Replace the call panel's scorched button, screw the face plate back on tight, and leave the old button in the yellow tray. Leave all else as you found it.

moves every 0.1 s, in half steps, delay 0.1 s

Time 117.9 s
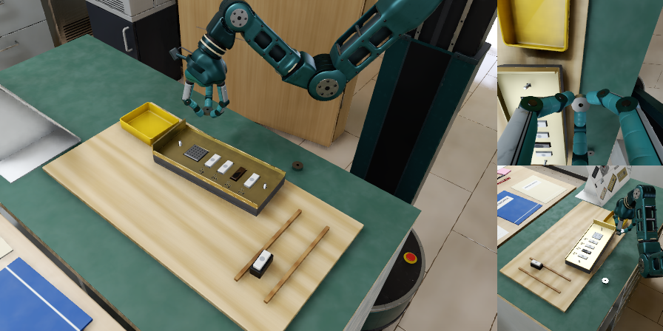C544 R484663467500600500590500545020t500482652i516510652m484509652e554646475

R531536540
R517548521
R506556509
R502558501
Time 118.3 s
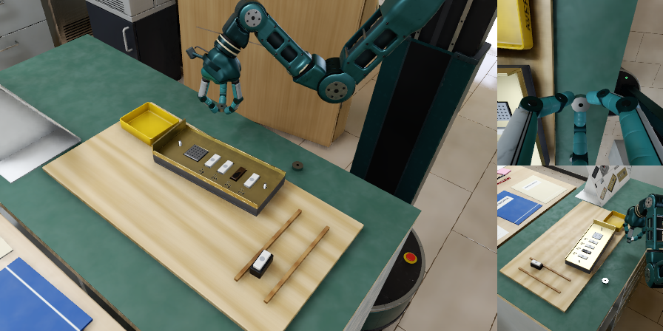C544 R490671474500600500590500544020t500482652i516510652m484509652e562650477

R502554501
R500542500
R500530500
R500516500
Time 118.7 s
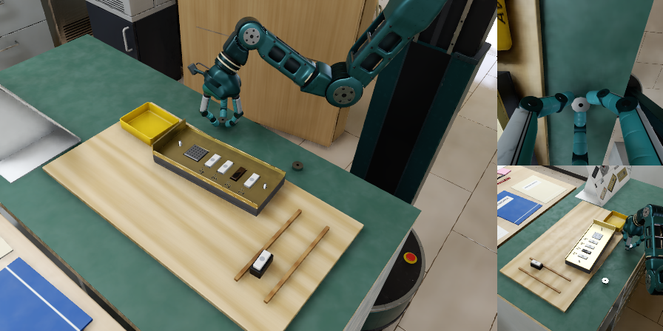C544 R490681474501600500590499544020t500482652i516510652m484509652e565651476

R500508500
R500504500
hold
hold
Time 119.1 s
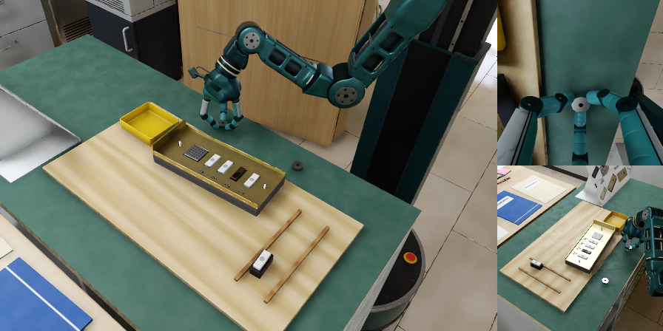C544 R490682474500600500590500544020t500482652i517510652m484509652e566652476

R498500499
hold
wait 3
Rt500506498i492495496m508495496
Rt500501500i498499500m501499500
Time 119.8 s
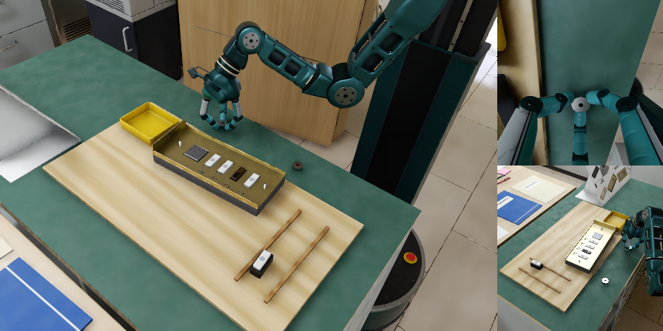C544 R490682474500600500590500544021t500482652i517510652m484509652e566652476

Rt500499500i501500500m499500500
Rt500499500i501501500m499501500
R500502500t500498499i502501499m498501499
Rt500498500m498501500
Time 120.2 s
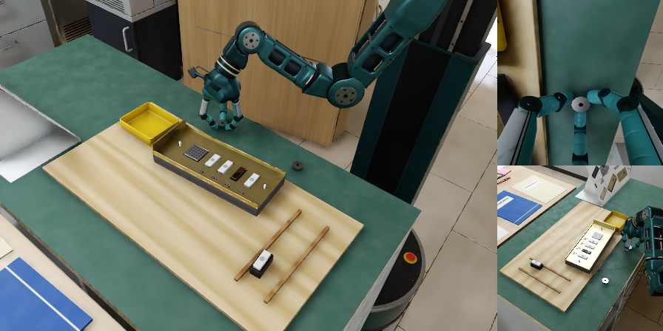C544 R490682474500600500590500544025t500480652i518511652m482510652e566652476

Rt500492500i507504500m493504500
Rt500490500m492505500
Rt500490500i504502500m491505500
Ri501501500m496503500
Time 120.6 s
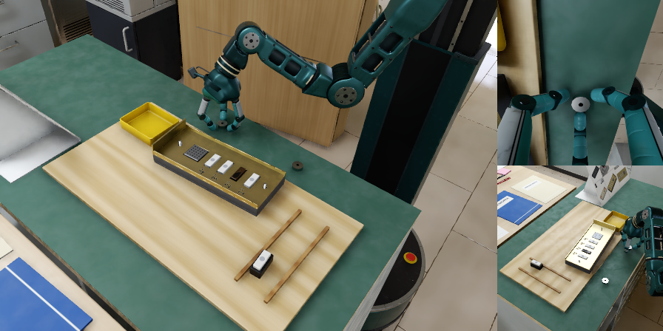C544 R490682474500600500590500544041t500470652i524514652m475514652e566652476

R500498500
R502494501t500505499i495497498m506497498
R502484501t500510497i490494496m511493496
R501470498t500512497i487493495m514492495
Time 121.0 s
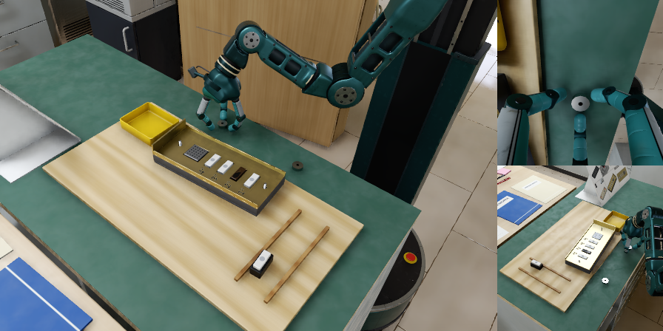C544 R490681474500600500590500544033t500473651i520511650m479512650e565651477

R500456493499498502500t500498502i505503502m497502502
R499450480500492500500
R500452464500486500500
R499458444500478500500
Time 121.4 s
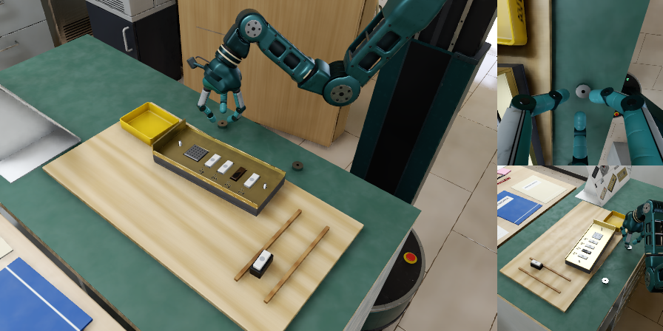C544 R490672471500600500587500549038t500472653i523513652m477513652e561650476

R500466428500472500500
R499472415500468500500
R501476409498466499500
R499480408498464499500
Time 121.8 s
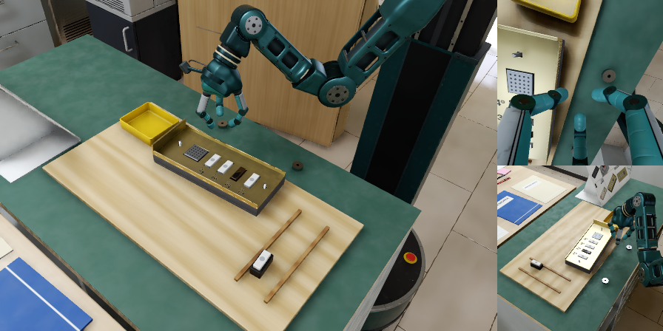C544 R490666454500600500575500567040t500472653i525514652m476514652e557647470

R499480412500466500500
R499482422500470500500
R501486438500476500500
R501490460498484499500
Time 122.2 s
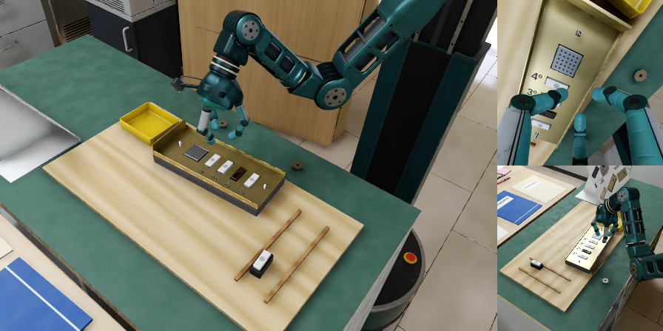C544 R490662438500600501559500581040t500472653i525514652m476514652e552644463

R501494477498490499500
R499496490
hold
hold
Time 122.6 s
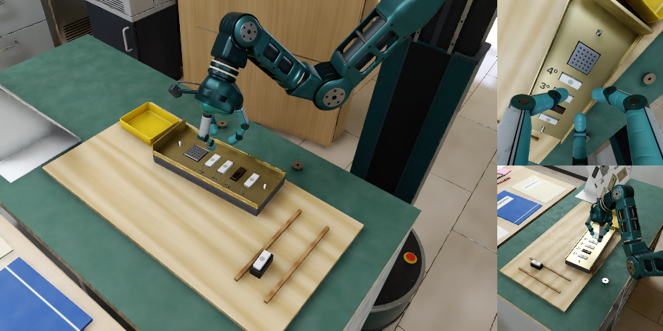C544 R490661435500600500555500584040t500472653i525514652m476514652e551643462

hold
Rt500492502i507504502m492505502
Rt500469503i527516503m472516503
Rt500443496i551529496m450529497
Rt500440486i553531488m445532487
Rt500454481m462522486
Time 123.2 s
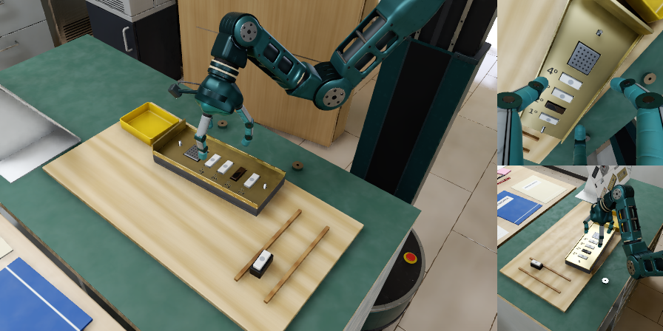C544 R490661435500600500555500584145t500417651i569540652m430540652e551643462

Rt500475485i525515485m475515485
hold
Rt500490493
hold
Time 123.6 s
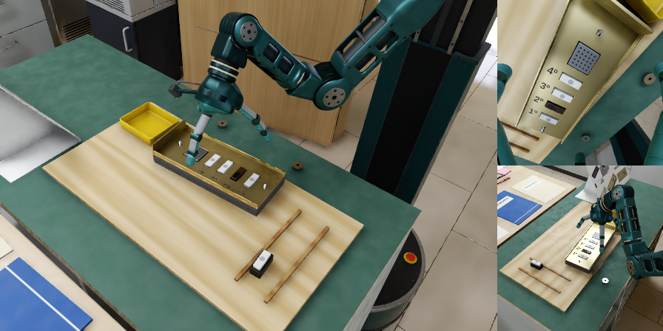C544 R490661435500600500555500584148t500393637i593554638m406554638e551643462

hold
Rt500505504i498499501m501499501
Rt500507506i495497503m505497503
Ri495497503
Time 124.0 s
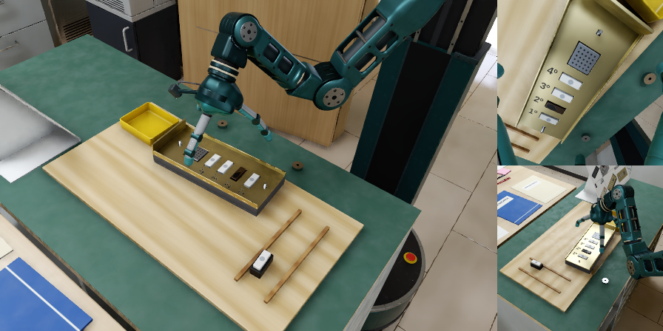C544 R490661435500600500555500584148t500396639i591553639m407554638e551643462

Rt500504503i495497503m504497502
Rt500500499i499500501m501500500
Rt500503502i495497503m504498503
Rt500499499i499500500m501500500
R500508500t500503502i495497503m505497503
R500520500t500499500i501501499m501500500
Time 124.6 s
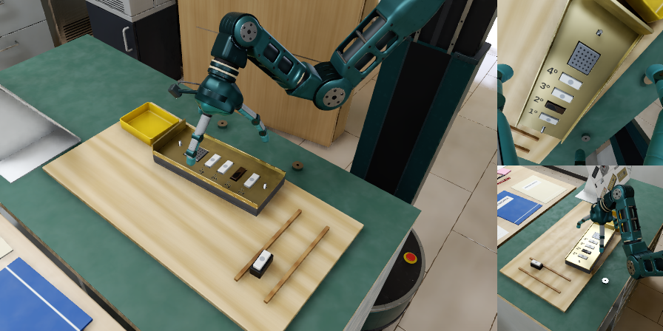C544 R490661435500600500555500584148t500399641i586549642m413550642e552643462

R500536500t500502501i498499501m503498502
R500548500t500499500i502501499m499501500
R500550500
R500542500t500499500
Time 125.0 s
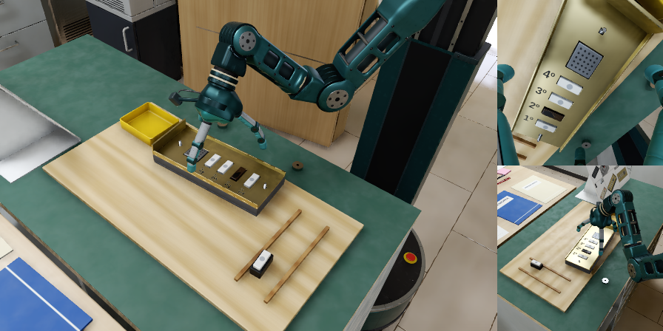C544 R490669435500600500555500584148t500400642i585549643m414550643e555645463

R500526500
R500514500
R500506500
hold
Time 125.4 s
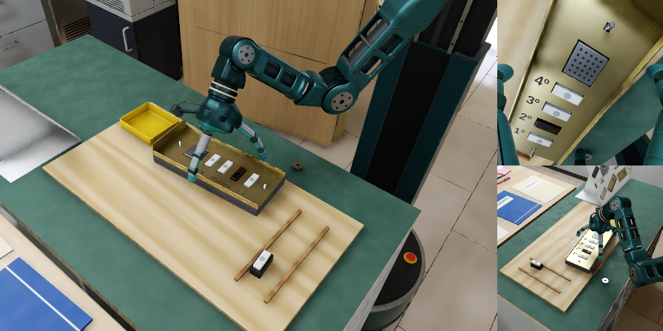C544 R490674435500600500555500584148t500399642i586550642m413550642e557646463

hold
hold
Rt500506504i497498503m505497504
Ri496498503
Rt500505504i496498504m505497504
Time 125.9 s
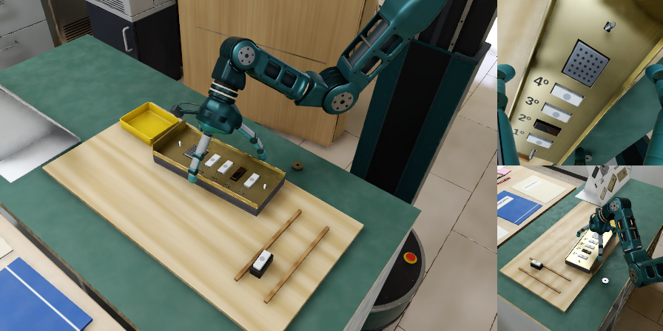C544 R490674435500600500555500584148t500404645i584549644m416548645e557647463

Rt500504502i496498503m505497503
Rt500504502i496498503m504497503
Rt500503502i495497504m504498503
Ri495497503
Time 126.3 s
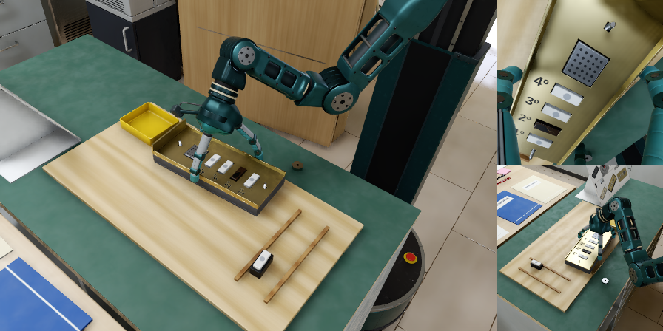C544 R490674435500600500555500584148t500409648i580546648m421546648e557647463

Rt500502502i495497503m504498503
Rt500504502i495497503m500500499
Rt500500499m499500500
Rt500499499i495497503
Ri495497502
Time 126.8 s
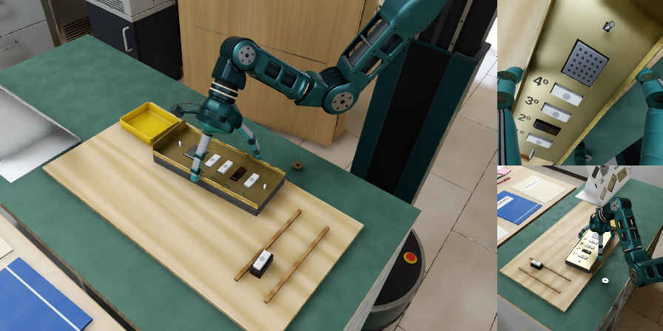C544 R490674435500600500555500583148t500408648i576544651m421546649e557647463

Rt500505502m505497502
Rt500509504i490494504m511494504
Rt500513505i484491506m516491506
Rt500513505i483490506
Ri485491505m511494504
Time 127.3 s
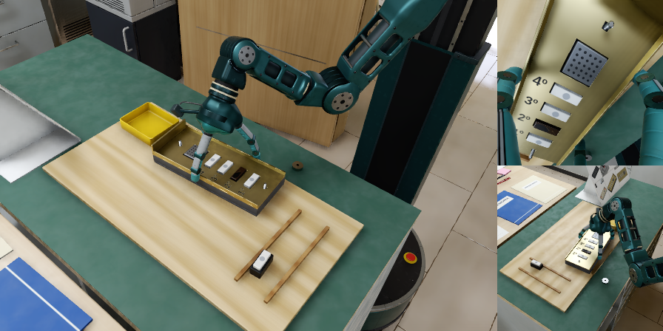C544 R490674436500600500555500583148t500409649i572541653m428542652e557647463

Ri488492504m508495503
Ri488492504
Ri489492504
Ri489491504m507495503
R499500497i489491504m507495503
R499496497i489491504m507494503
R499486497i490490504m507494503
R499470497i490490503m506494502
R497458498t501514505i491490503m506494502
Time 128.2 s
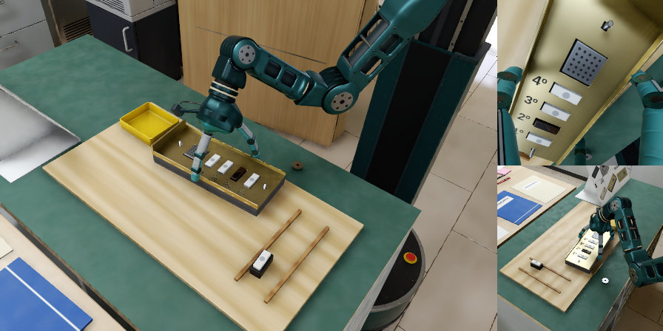C544 R490673435501600500555499583148t500409649i571541653m428542652e556646463

R498458499t501514505i491490503m506494502
R498468499i492489503m506494502
R500484500t501515505i493490503m505494502
R500490500t501515505i493489503m504494502
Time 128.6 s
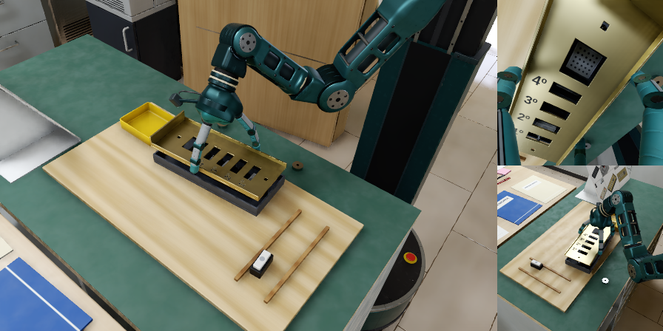C544 R490666435500600500555500583148t500408649i570540653m428541652e553644462

Rt501515505i494489503m504494502
R500496500t501515505i494489503m503494502
R498498496t501515505i494489503m503494502
R494498487t501515505i494489503m503493502
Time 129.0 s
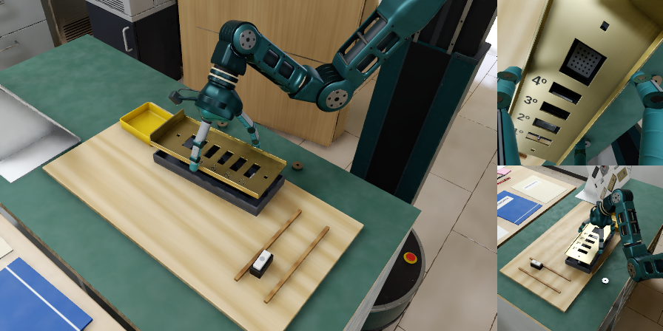C544 R490665435500600500555500584148t500408648i570540653m428542652e553644462

R489498473t501516505i494488503m503493502
R480498455501500503500t501516506i494488503m502493502
R470498437t501516506i495488503m502493502
R465498419t501516506i495488503m502493502
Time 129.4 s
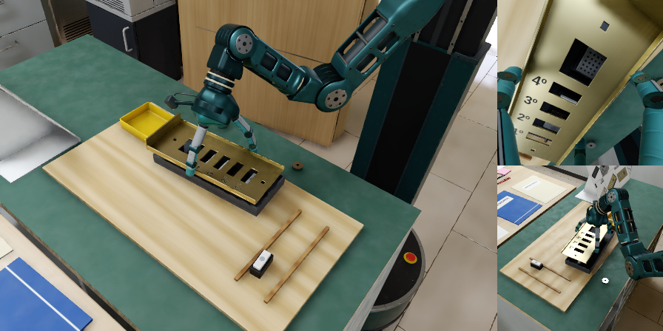C544 R487665428500600501555500584148t500408649i570540653m428542652e550641458

R461498411t501516505i495488502m502493501
R458498409t501516505i495488502m501493501
R460502413499502502500t501516505i495489502m501493501
R465510426t501516505i495489503m501492501
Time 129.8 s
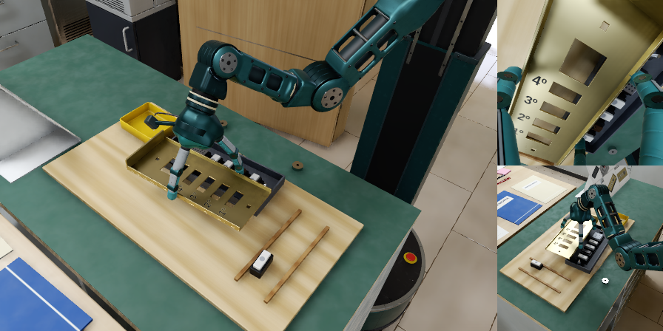C544 R478666411500600501555499583148t500408648i570540653m428542652e544632448

R475520444t501516505i495489503m501492501
R485534466t501516505i495489503m501492501
R492544483t501516506i495489503m501492502
R497548493t501516506i495489503m500492502
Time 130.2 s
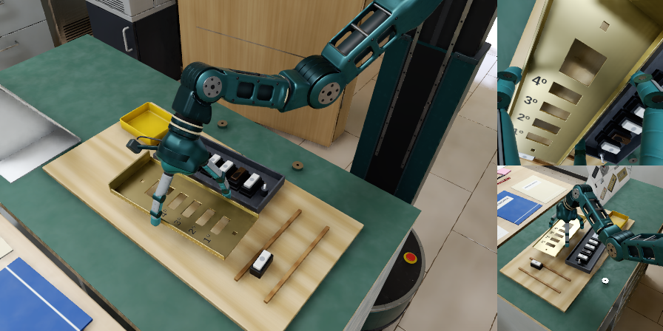C544 R474672400500600501556499583148t500409648i570540653m428542651e541628443

R498542499t501516506i495489503m501492502
R500532500t501516506i495489503m501492502
R499520502t501517506i495489503m501492502
R502510501t501517506i495489503m500492502
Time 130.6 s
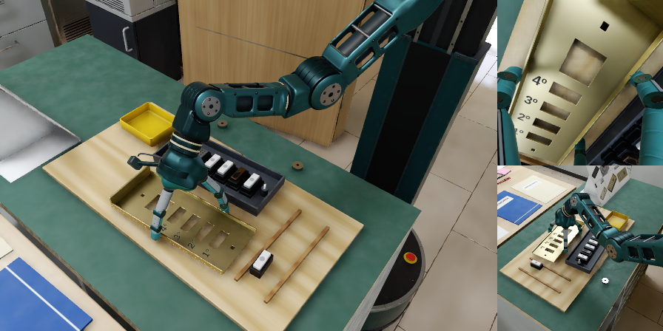C544 R473680399500600501556499583148t500408649i570540653m428542652e542629443

R502508501t501517506i495489503m501492502
Rt501517505i495489502m501492501
Rt501517505i495489502m501492501
Rt501517506i495489503m501492502
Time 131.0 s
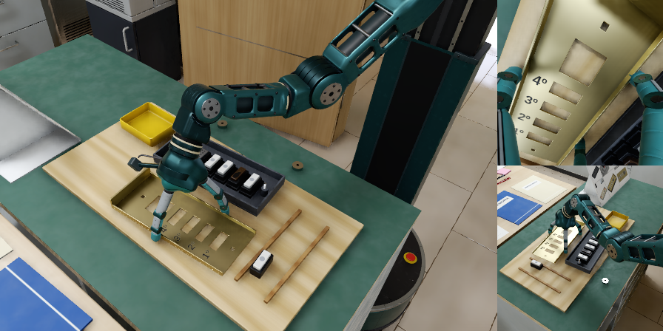C544 R473680399500600501556499583148t500409649i570541652m427542651e542628443

Rt501516506i494489503m501492502
R500500500500500500500t501516506i494489503m501492502
Rt501517506i495489503m501492502
Rt501517505i495489503m501492501
Rt501517505i495489503m501492501
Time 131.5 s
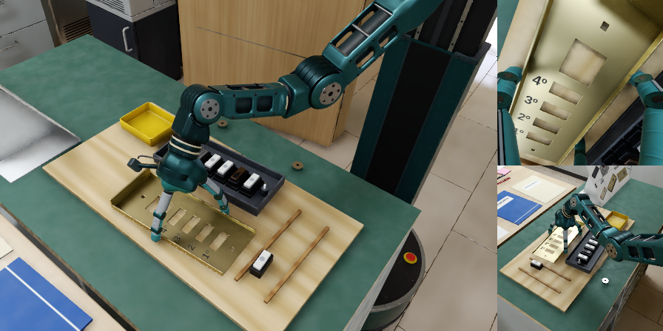C544 R473680399500600502556499583148t500409649i570541653m427542652e542628443

R500500500t501517505i495489503m501492501
R500498500500500500500t501517506i495489503m501492502
Rt501517506i495489503m501492502
Rt501517506i495489503m501492502
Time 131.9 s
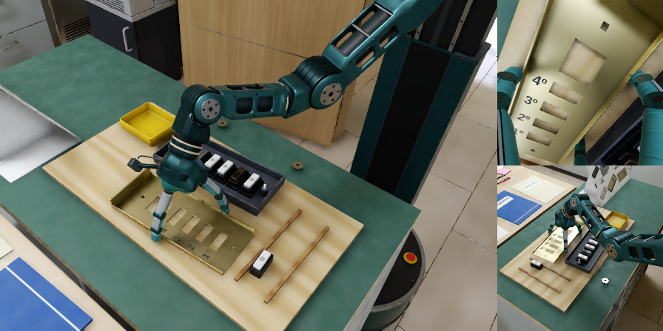C544 R473680399500600502556498583148t500409649i570540653m428542651e542628443

Rt501517506i495489503m501492502
Rt501517506i495489503m501492502
Rt501517506i495489503m501492502
Rt501517505i495489502m501492501
Rt501517505i495489502m501492501
R500500500500500500500t501512504i496494502m501495501
Rt500503502i499498501m500498501
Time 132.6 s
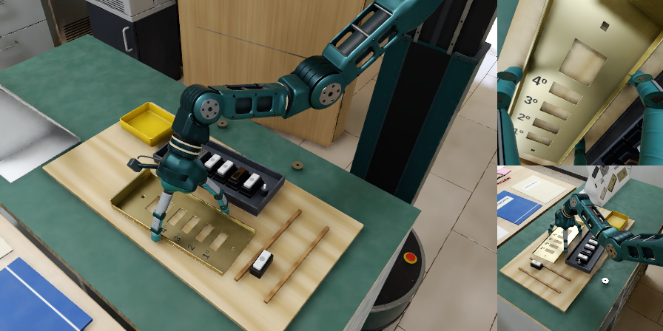C544 R473680400500600502556498583148t500409648i570540653m428542651e542628443

Rt500499500i501500500m499500500
Rt500499500i501501500m499501500
Rt500499500i502501500m498501500
Rt500499499i503502499m497502499
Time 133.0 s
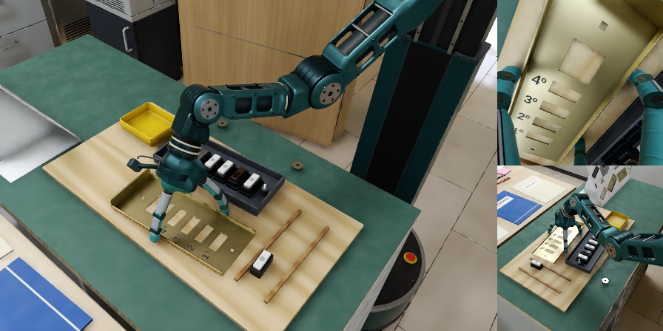C544 R473680399500600502556498583148t500405648i572542653m426543651e542628443

Rt500497497i506504496m494504496
Rt500495495i510506493m491505493
Rt500491493i514508490m488507491
Rt500494495i511507491m490506492
hold
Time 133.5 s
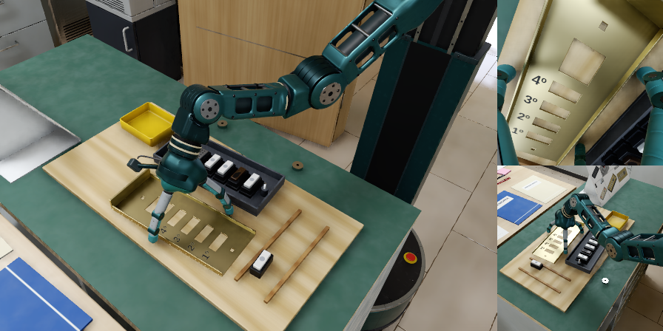C544 R473680399500600502556498583148t500398641i584548645m415549644e542628443

hold
Rt500501500
Rt500501501
R502498501
R502492501499500502500
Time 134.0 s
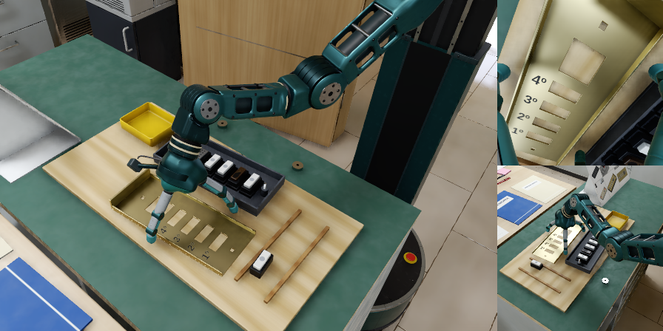C544 R473680400500600502556498583148t500397640i588551641m411551640e542628443

R502482501
R500462500499500502500
R500446500
R500450500
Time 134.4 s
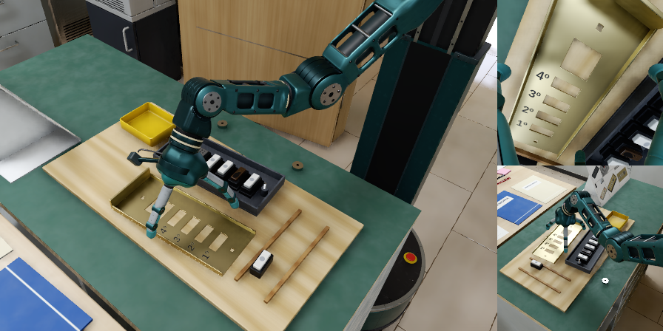C544 R474673400499600501556500583148t500398641i588551641m411551640e542628443

R500466500
R500484500
hold
hold
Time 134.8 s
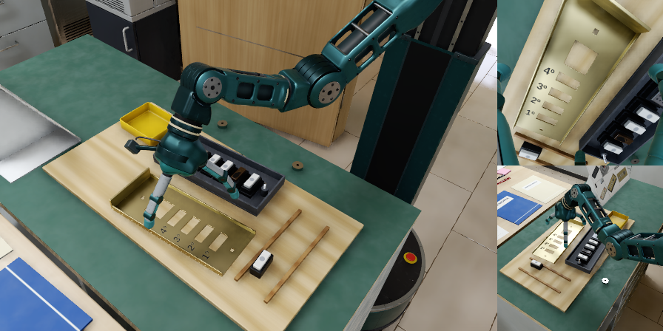C544 R474669400499600501556500583148t500398641i588551641m411551640e541627443

R502500501t500501501m501500501
R508498506t500507505i495497505m506497505
R519496515t500512508i490494508m510494508
R539492528t500512508i490494508m511494508
R555488540t500510507i489494508m511494508
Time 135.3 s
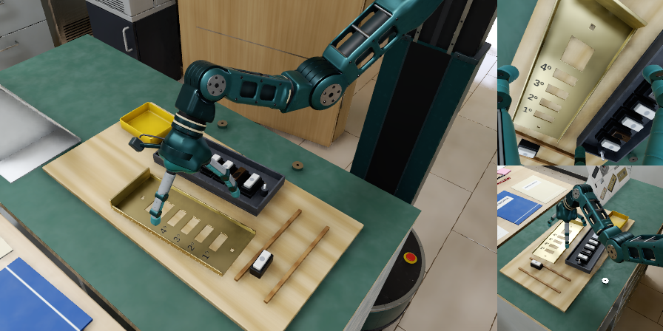C544 R477668403499600501556500583148t500408648i580546647m419547647e544631445

R571486552499500497500t500508504i490494505m510494505
R581484559499498497500t500508502i490494503m510494503
R577484557t500508501i491495501m510494501
R566486549i490494500m510494500
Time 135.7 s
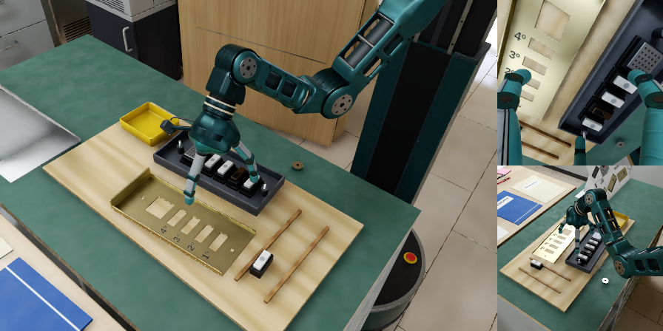C544 R492664414499600500555501583142t500419653i568539652m432539652e554642452

R547492534t500504500i490494500m511494500
R532496521t500506500i490494500m511494500
R515498510t500509500i489494500m511494500
Rt500510500i489494500m511494500
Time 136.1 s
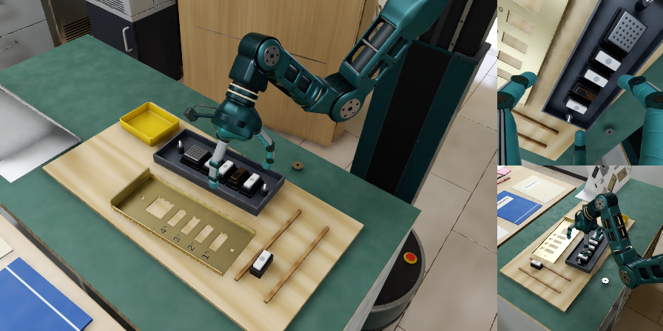C544 R500663419499600500555500583116t500427653i555532652m446531652e558645454

Rt500509500i489494500m511494500
Rt500508499i489494500m511494500
Rt500509500i489494500m511494500
Rt500510500i490494500m510494500
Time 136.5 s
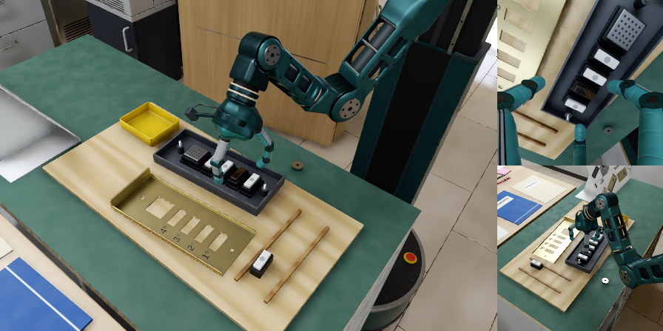C544 R500663419500600501555500583088t500439652i542524652m459524652e558645454

Rt500510500i490494500m510494500
Rt500510500i490494500m510494500
Rt500511500i490494500m510494500
Rt500512500i490494500m510494500
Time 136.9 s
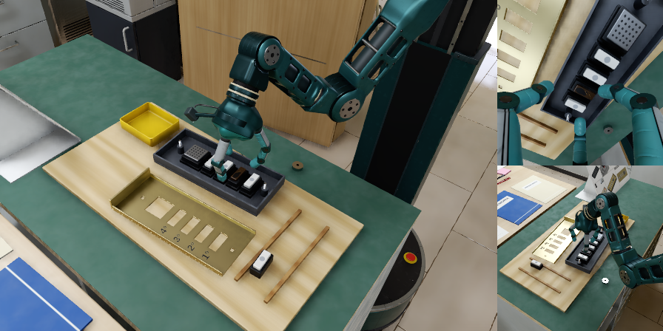C544 R500663419500600501555500584061t500452653i530517652m471517652e558645454

Rt500512500i490494500m510494500
Rt500512500i494497500m504497500
Rt500512500i495497500m504497500
Rt500512500i497498500m503498500
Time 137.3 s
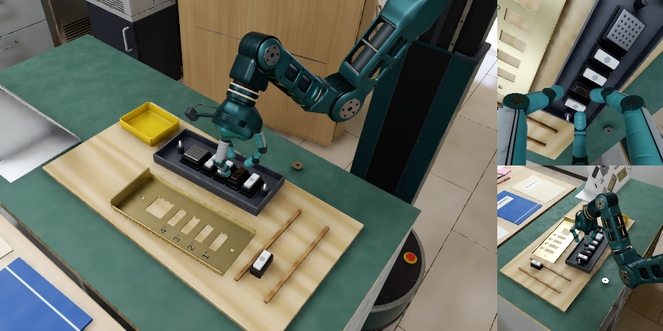C544 R500663419500600501555500584037t500468653i521512653m479512653e558645454

Rt500504500m502499500
Rt500503498i493496497m507496497
Rt500503500i499499500m501499500
R500508500t500503499i498499499m502499499
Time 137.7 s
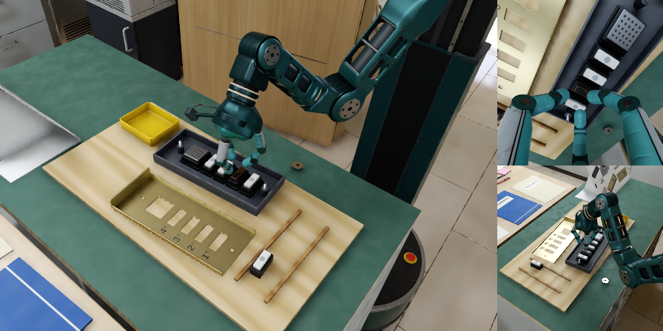C544 R500663419500600501555500584025t500475652i516509651m484509651e558645454

R500518500498500499500t500506499i495497498m505497498
R500532500t500501501i502501501m498501501
R502540501t500500501i500500501m501500500
R500538500t500504498i496498498m504498498
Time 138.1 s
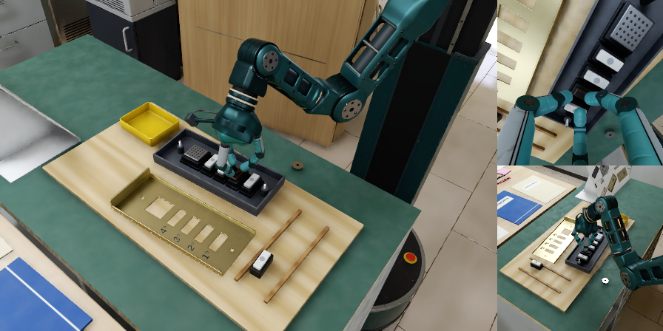C544 R500669419501600500555500584023t500478652i516509652m484509651e560647456

R500530500t500501500i502501501m498501501
R500520500m496502502
R500512500i505503502
hold
